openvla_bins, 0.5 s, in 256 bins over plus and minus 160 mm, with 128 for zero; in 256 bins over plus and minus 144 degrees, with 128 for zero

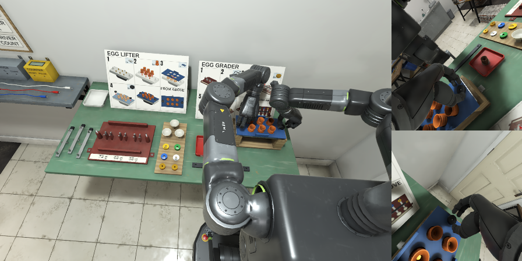R 409 -28 911, -5 58 82, 100 -2 7, 24, tips 8 28 123, 25 67 125, 6 66 125, -10 43 56, -22 42 51. L 209 -43 913, -5 58 81, 29 -77 57, 24, tips 19 -26 125, 24 -64 125, 6 -66 125, -10 -43 56, -22 -42 51. Base. Camera 842, 4 -58 -81

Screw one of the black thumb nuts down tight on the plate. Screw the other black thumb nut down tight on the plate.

144 118 98 135 113 104 204 133 106 129 127 150 128 128 149 128 128 126 134 128 127 133 113 114 97 126 116 104 205 125 149 128 128 105 129 129 107 129 128 130 132 128 130 133 128 128 128
